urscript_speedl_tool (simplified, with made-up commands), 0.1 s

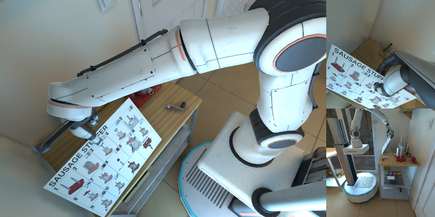R -284 591 236, 20 97 -15, -78 25 57, 36, tips 22 38 176, 34 95 178, 9 95 178, -14 58 93, -30 55 85. Base. Camera 1614, -4 86 52, 100 5 0

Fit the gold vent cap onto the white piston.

speedl(in_tool([0.001, 0.000, -0.041, 0.00, 0.00, 0.00]), a=5)
rq_move(187)
set_thumb([0.000, 0.000, 0.000])
set_index([0.000, 0.000, 0.000])
set_middle([0.000, 0.000, 0.000])
set_ring([0.000, 0.000, 0.000])
set_little([0.000, 0.000, 0.000])
set_base([0.000, 0.000, 0.00])
